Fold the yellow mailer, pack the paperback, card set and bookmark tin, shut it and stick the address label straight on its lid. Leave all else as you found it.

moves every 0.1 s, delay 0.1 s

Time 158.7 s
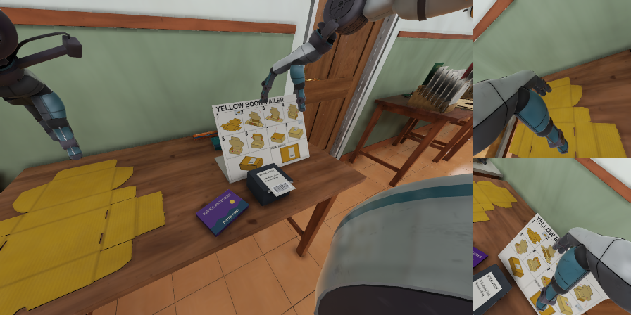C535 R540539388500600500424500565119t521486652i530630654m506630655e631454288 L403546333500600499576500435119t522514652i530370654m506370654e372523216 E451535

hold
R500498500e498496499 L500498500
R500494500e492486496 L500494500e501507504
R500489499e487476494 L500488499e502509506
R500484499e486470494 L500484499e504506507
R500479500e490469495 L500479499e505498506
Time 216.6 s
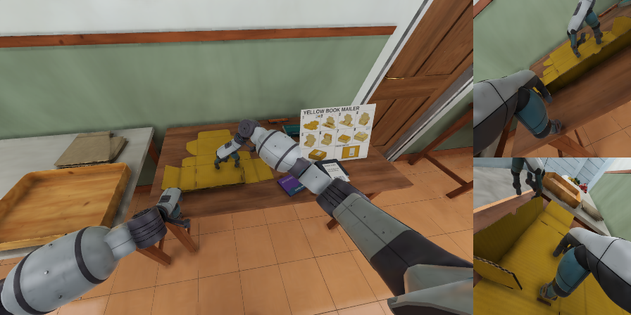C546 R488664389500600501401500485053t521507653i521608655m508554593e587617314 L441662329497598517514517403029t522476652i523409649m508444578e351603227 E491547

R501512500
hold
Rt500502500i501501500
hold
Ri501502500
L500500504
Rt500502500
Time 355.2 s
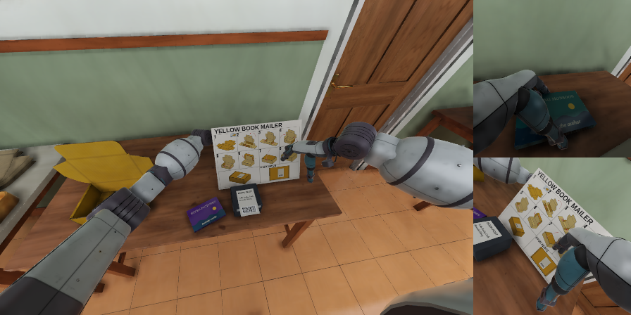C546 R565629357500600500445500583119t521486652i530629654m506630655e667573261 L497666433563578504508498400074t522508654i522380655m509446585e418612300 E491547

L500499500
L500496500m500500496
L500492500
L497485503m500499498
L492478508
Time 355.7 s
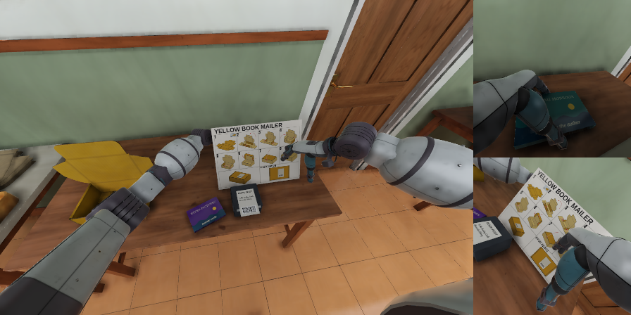C546 R565629357500600500445500583119t521486652i530629654m506630655e667573260 L497664432563578503508498400074t521508654i522380655m509446580e417611300 E491547

L486468515
L481460519e492477514
L476453519e487474514
L473447514e482474511
L471443504
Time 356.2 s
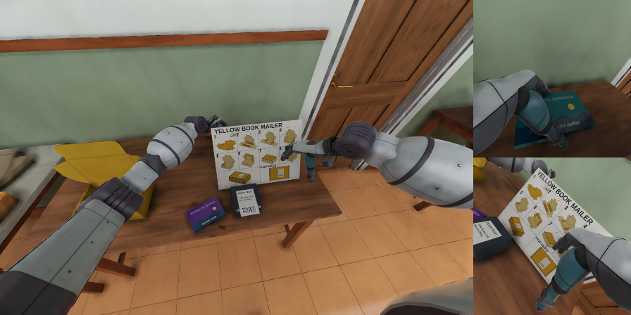C546 R565629357500600500445500583119t521486652i530629654m506630655e667573260 L488646440563578503508498400075t521508654i522380655m509445579e412600305 E491547

L470443490
L470446478
L471449470
L472449467e456487480
L473450466e458485480
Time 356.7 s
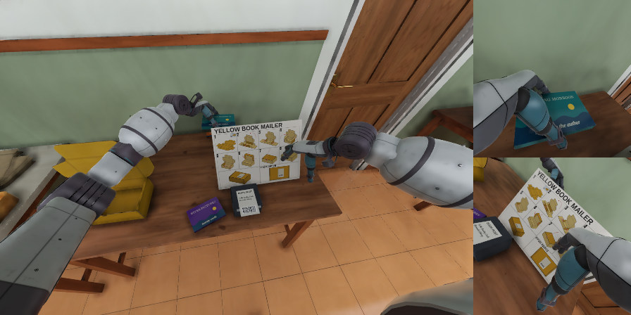C546 R565629357499600500445500583119t521486652i530629654m506630655e667573260 L474619433563578504509498400075t521508654i522380655m509445579e393594299 E491547

L473450465e460484480
L472452464e463485479
L470458461e463486475
L466465457e461489469
L464478452e459493461
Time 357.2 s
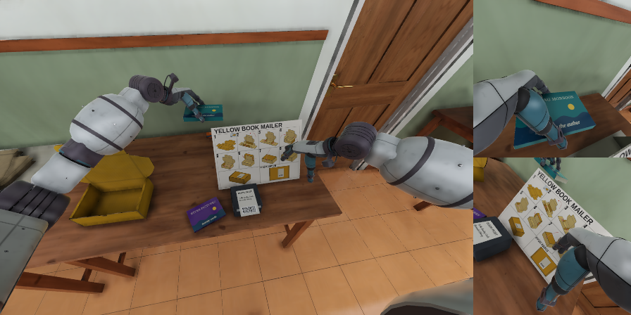C546 R565629357499600500445500583119t521486652i530629654m506630655e667573260 L459596414563578504509498400075t521508654i522380655m509445579e373587286 E491547

L463490448t502482503i500518502e459496454
L466498445e461497448
L471505441e462497444
L479509438499500500500e465495442
L485511437e467492441
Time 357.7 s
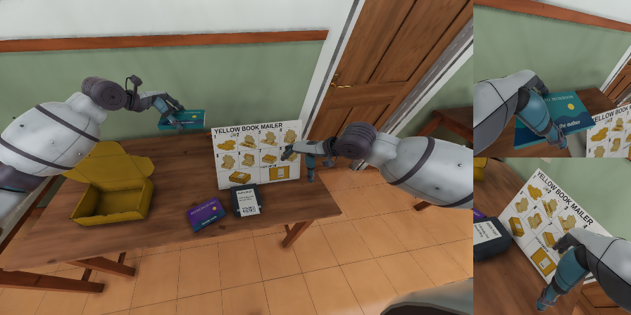C546 R565629357499600500445500583119t521486652i530629654m506630655e667573260 L443593387563578504509498400074t521507654i521380655m509445579e353585260 E491547

L489511436499499500500e470487440
L489513436e471482438
L488513436499499499500e473474435
L485514437e475465434
L480517440499499499500e477455433
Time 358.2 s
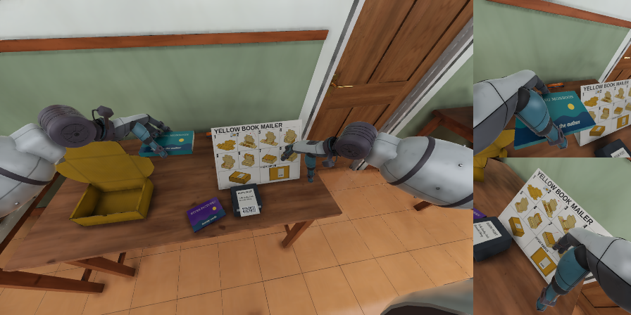C546 R565629357499600500445500583119t521486652i530629654m506630655e667573260 L436599356562578506512498401074t522507654i521381655m509445579e339574228 E491547

L473522445e481444436
L464526454
L456529465500500500500
L449533477
L445533489
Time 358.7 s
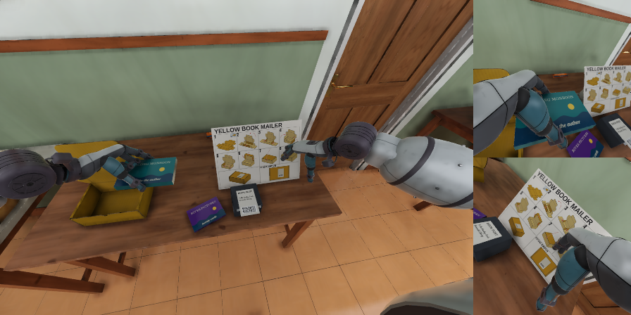C546 R565629357499600500445500583119t521486652i530629654m506630655e667573261 L419611332562578507513498401074t522507654i521381655m509445579e333545202 E491547

L443532497
L443532502499500500500t500482503
L444531503
L448529503
L453526503
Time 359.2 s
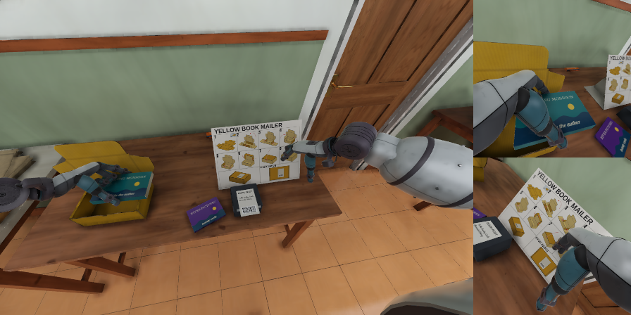C546 R565629357500600500445500583119t521486652i530629654m506630655e667573260 L391627331563578506513497401074t521507654i521381655m509445579e333541200 E491547

L459523502
L465519502
L470517502
L478512501
hold
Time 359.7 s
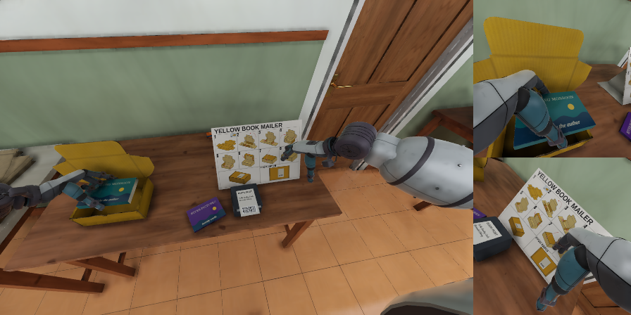C546 R565629357500600500445500583119t521486652i530629654m506630655e667573260 L373638332563578506513497401074t521507654i521380655m509445579e333546201 E491547

hold
L501499500
hold
L500501501
L500506505
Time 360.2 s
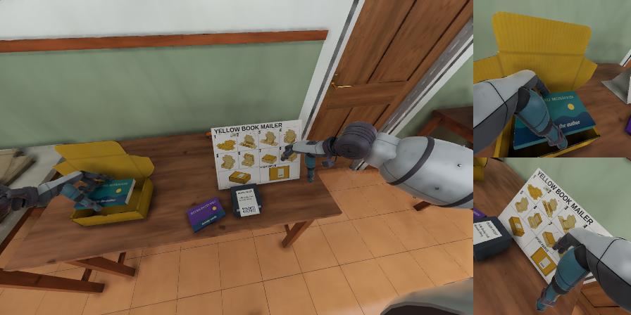C546 R565629357500600500445500583119t521486652i530629654m506630655e667573260 L371639332563578506513497401074t521507654i521380655m509445579e333547201 E491547

L499513510
L499524510
L499532507500499500500
L500536502
L500534500
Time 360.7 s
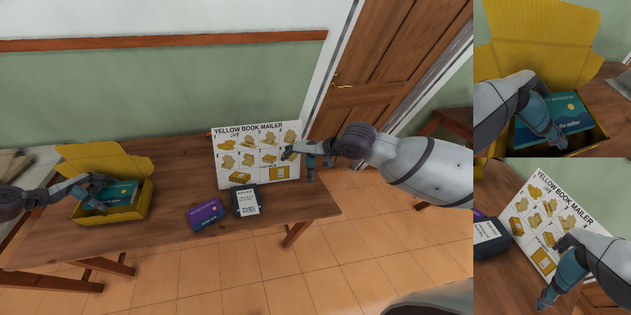C546 R565629357500600500445500583119t521486652i530629654m506630655e667573260 L371650336563578506514497401074t521507654i521380655m509445579e334559205 E491547

L500530499e503519506
L500526500e503516506
L500521500e503513504
L499516501t500487502i502514502e503512502
L500510499t500496501i501505501e501506503
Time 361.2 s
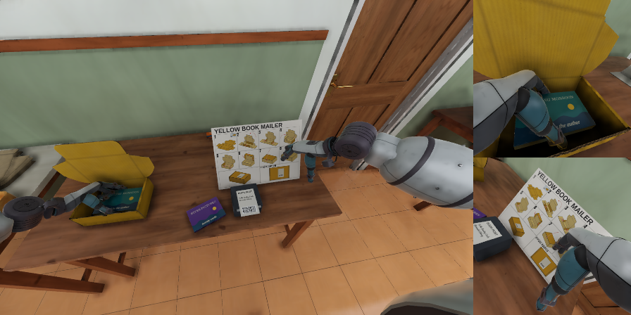C546 R565629357500600500445500583119t521486652i530629654m506630655e667573260 L371664336563578507514497401074t521507654i521380655m509445579e336568207 E491547

L500504499t500501500i500499500e500502501
hold
Li499499500
Lt500499500
Lt501501500i500498500
hold
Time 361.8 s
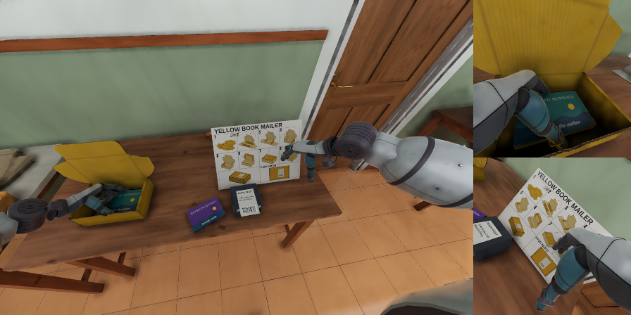C546 R565629357500600500445500583119t521486652i530629654m506630655e667573260 L371665336563578507514497401079t521510653i521377654m509445579e336568207 E491547

Li500499500
hold
hold
Lt500499500
Lt500498501
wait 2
Lt499498500
Li499499499
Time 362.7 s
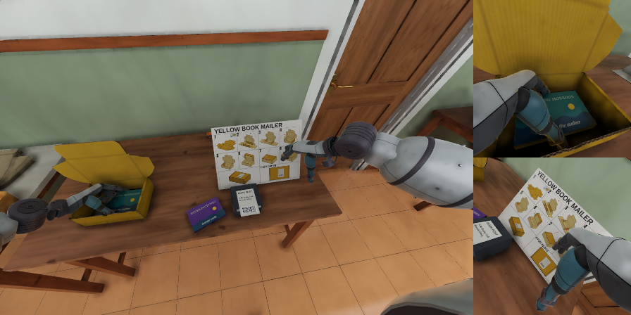C546 R565629357500600500445500583119t521486652i530629654m506630655e667573260 L371665336563578507514497401079t521510653i521376654m509445579e336568207 E491547

Lt499498501
Li499500499
Lt500497501i500502500
Li500503501
Li500501501
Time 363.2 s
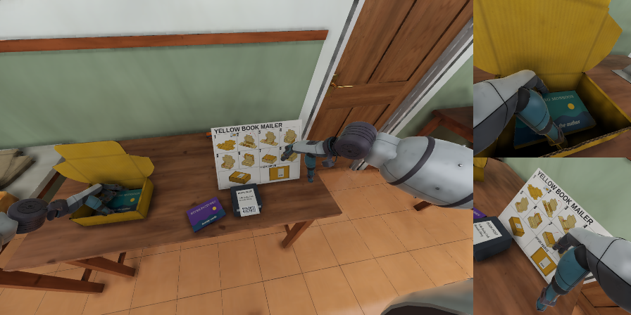C546 R565629357500600500445500583119t521486652i530629654m506630655e667573260 L371665336563578507514497401078t521509653i520377654m509445579e336568207 E491547

hold
hold
Lt499499500i501501500
hold
L500496500
L500484500i501502500
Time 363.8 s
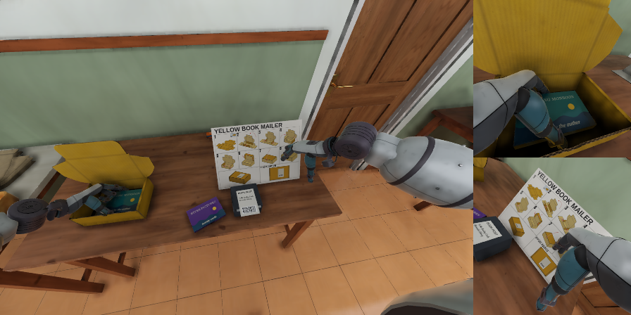C546 R565629357500600500445500583119t521486652i530629654m506630655e667573260 L371665336563578507514497401077t521509653i521377654m509445579e336567207 E491547

L499468499i501503501
L498453498i500501501
L503446495t501501500i500496500m500501505
L518446488501501501500t501502500i500495499m500502509
L534454482501501502500t501501500i500497499m500502509
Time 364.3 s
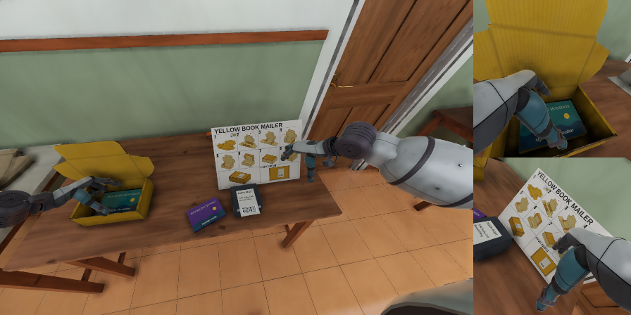C546 R565629357500600500445500583119t521486652i530629654m506630655e667573260 L371645334562578507514498401077t521509653i521376655m509445582e333550202 E491547

L544466484501500503500t500504499i500496499m500500508
L548475490501500503500t500504499i500495498m500499505
L548482496500501503500i500494498m500499504
L544487502
L542490506499500502500
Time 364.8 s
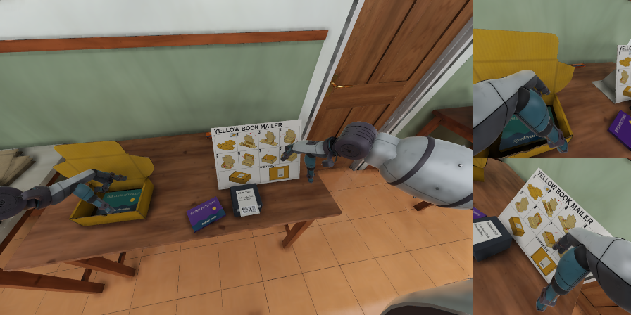C546 R565629357500600500445500583119t521486652i530629654m506630655e667573261 L393630329557582508514500401083t521513652i522375654m509446592e333541200 E491547

L543491507500500502500
L553488509500500503500
L563486512500500504500e504548523
L567484518499500505500e509563536
L564485526499500505500e515571547
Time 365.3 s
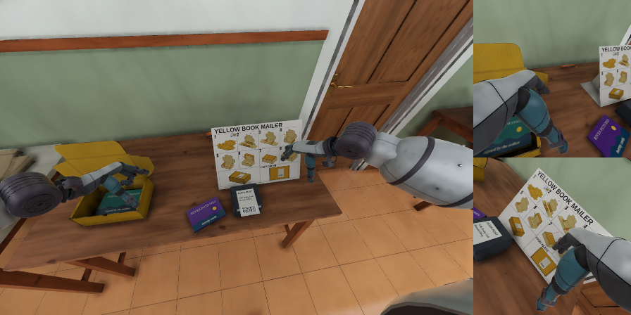C546 R565629357500600500445500583119t521486652i530629654m506630655e667573261 L420625333553584507513500401083t521514652i522374654m509446593e334561209 E491547

L555489534499500506500e523573558
L547490542500500507500e529564566
L538493551499500508500e534552573
L531496560499499509500e538540578
L522498568499500510500
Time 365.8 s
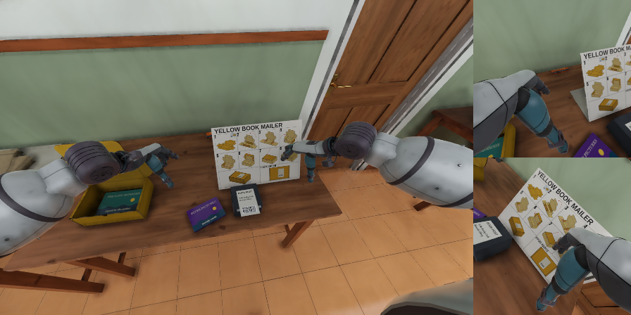C546 R565629357500600500445500583119t521486652i530629654m506630655e667573261 L444620354543590505513499401083t521514652i522374654m509446593e349591243 E491547

L515502570499500510500
L511505571499500510500
L511510570500499509500e540504560
L513515569500499507500e540503554
L514520567e540504546
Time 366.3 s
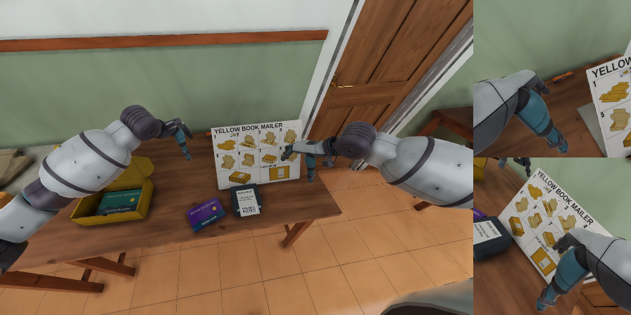C546 R565629357500600500445500583119t521486652i530629654m506630655e667573261 L451622389528596503513499401083t521514652i522374654m509446593e370596276 E491547

L516527564501499500500e541508539
L517531562502498497500e542509533
L518535558502498496500e543510530
L518537555502498496500e543509528
L518536550503498496500e542507525
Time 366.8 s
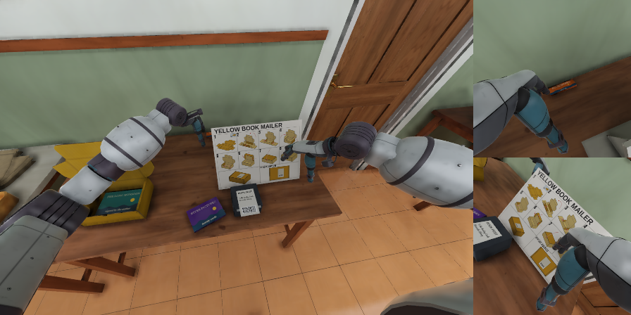C546 R565629357500600500445500583119t521486652i530629654m506630655e667573261 L461635420530595502515498401083t521514652i522374654m509446593e392599295 E491547

L517534546503498497500
L514530540502499497500
L512529535502499497500
L509524531
L508520526502498498500
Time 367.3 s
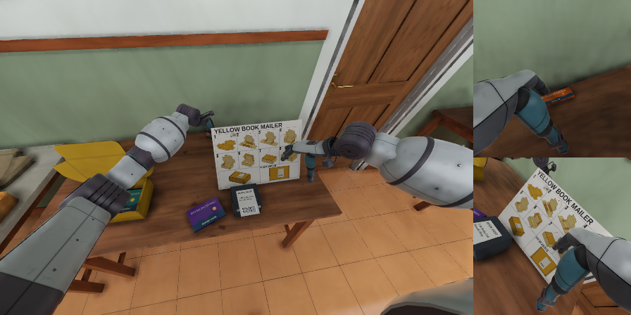C546 R565629357500600500445500583119t521486652i530629654m506630655e667573260 L470650441536593504516498401083t521514652i522374654m509446593e412599307 E491547

L503514516
L499508506
hold
hold
hold
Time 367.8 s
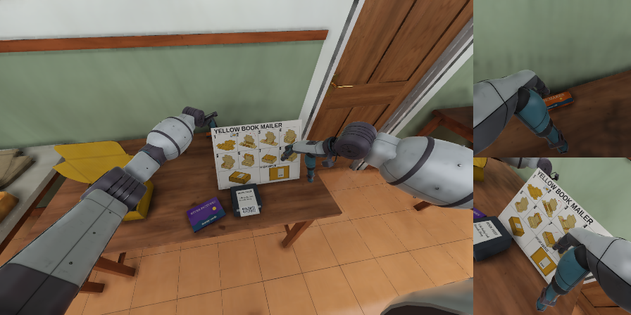C546 R565629357500600500445500583119t521486652i530629654m506630655e667573260 L472654447537593506517499401083t521514652i522374654m509446593e418598309 E491547

hold
L500501501
L500501501
L499501501
hold
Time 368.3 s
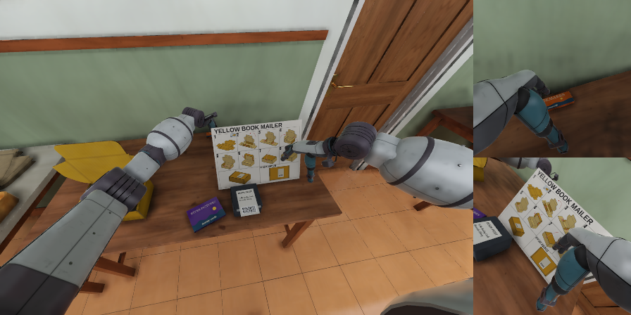C546 R565629357500600500445500583119t521486652i530629654m506630655e667573260 L472654447537593506517500401083t521514652i522374654m509446593e418598309 E491547

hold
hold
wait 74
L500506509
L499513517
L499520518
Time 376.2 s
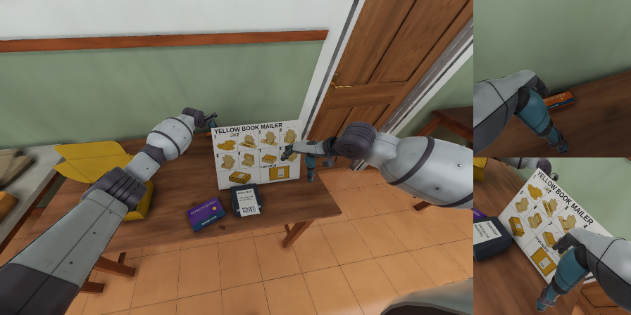C546 R565629357500600500445500583119t521486652i530629654m506630655e667573261 L472656449537593506517500401083t521514652i522374654m509446593e422597312 E491547

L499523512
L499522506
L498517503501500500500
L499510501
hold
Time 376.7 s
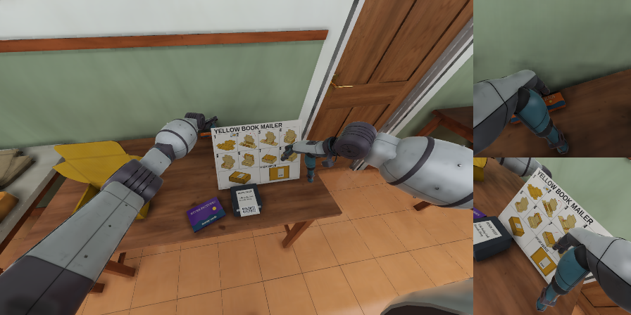C546 R565629357500600500445500583119t521486652i530629654m506630655e667573260 L471666454537593506517500401083t521514652i522374654m509446593e431596314 E491547

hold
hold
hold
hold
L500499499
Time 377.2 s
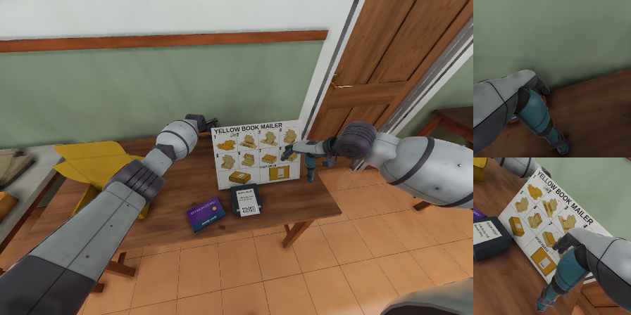C546 R565629357500600500445500583119t521486652i530629654m506630655e667573260 L471666454537593506517500401083t521514652i522374654m509446593e430596314 E491547

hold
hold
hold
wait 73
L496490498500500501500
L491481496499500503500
